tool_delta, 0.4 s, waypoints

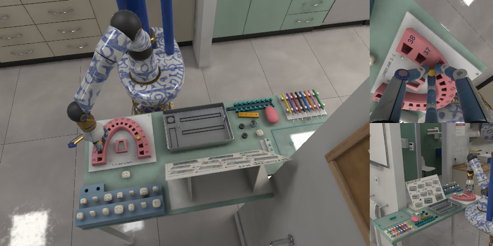R -360 971 456, 0 100 0, -27 0 96, 13, tips 0 -14 147, 13 8 147, -12 7 147. Base. Camera 1030, 0 87 50, 100 0 0

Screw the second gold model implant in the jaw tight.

R501501499500500483503t500499500i501501500m499501500 B500500500
